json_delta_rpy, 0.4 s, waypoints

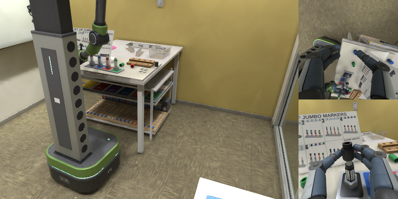R 399 189 903, 100 3 0, 3 -100 0, 24, tips 0 -22 145, 12 20 146, -12 20 146. L 275 568 1006, 0 0 -100, 97 26 0, 39, tips 0 29 146, 12 -27 147, -12 -27 147. Base. Camera -1124 -1146 1437, 80 40 -45, 46 -89 2

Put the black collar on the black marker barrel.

{"right": {"position": {"x": 1.3, "y": 0.0, "z": -16.4}, "rotation": {"roll": -0.7, "pitch": -1.6, "yaw": 0.0}, "grip": 0.08, "thumb": {"thumb_x": 0.0, "thumb_y": 9.9, "thumb_z": -3.1}, "index": {"index_x": 0.0, "index_y": -8.8, "index_z": -2.8}, "middle": {"middle_x": 0.0, "middle_y": -8.8, "middle_z": -2.8}}, "left": {"position": {"x": -0.1, "y": 0.1, "z": 0.1}, "thumb": {"thumb_x": 0.0, "thumb_y": -0.3, "thumb_z": -0.2}, "index": {"index_x": 0.0, "index_y": -0.4, "index_z": 0.1}, "middle": {"middle_x": 0.0, "middle_y": -0.4, "middle_z": 0.1}}, "base": {"forward": 0.0, "left": 0.1, "turn_left": 0.0}}
